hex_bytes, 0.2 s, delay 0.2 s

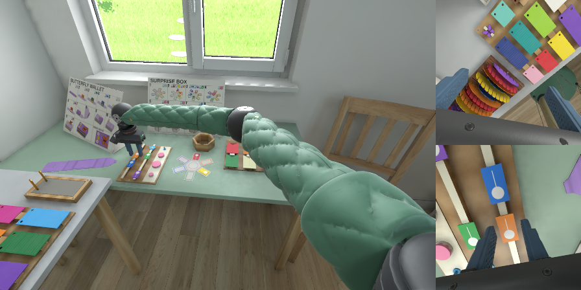R -379 595 719, 0 100 0, -99 0 10, 36. L -708 247 -8, 0 100 0, 90 0 43, 110. Head -25 37. Camera 625, 0 60 80, 100 -1 0

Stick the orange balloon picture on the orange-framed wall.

7F78077F88008007FFD647FF7FF8008008007FF000800800
